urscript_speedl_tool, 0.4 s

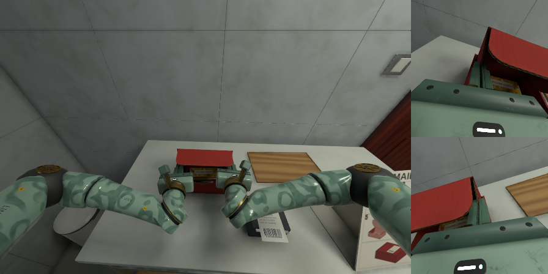R 99 420 372, 7 28 96, 99 5 -9, 3. L -103 430 366, -6 26 96, 100 -3 7, 2. Base. Head 1 38. Camera 1366, 0 61 79, 100 0 0

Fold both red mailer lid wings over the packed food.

speedl(in_tool([0.000, 0.000, 0.000, 0.00, 0.00, 0.00]), a=5) # right
rq_move(247) # right
speedl(in_tool([0.000, 0.000, -0.001, 0.02, -0.01, 0.00]), a=5) # left
rq_move(194) # left
set_base([0.000, 0.000, 0.000])
set_head([0.00, 0.00])
